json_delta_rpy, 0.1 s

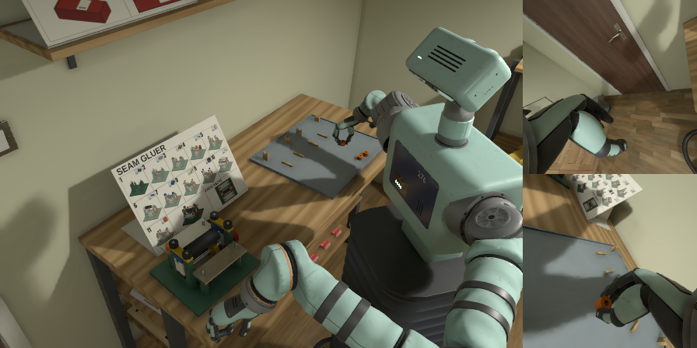R -24 -603 93, 0 -1 -100, 92 -38 0, 14, tips 12 25 104, 20 52 106, 5 51 105. L 557 233 292, 0 1 -100, -100 0 0, 20, tips 13 -16 104, 12 -62 105, 5 -36 62. Base. Camera 597 663 992, -18 -77 -61, -97 23 0

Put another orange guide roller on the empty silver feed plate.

{"right": {"position": {"x": 20.6, "y": 10.4, "z": 5.1}, "rotation": {"roll": 0.2, "pitch": 0.3, "yaw": 1.4}, "grip": 0.00}}
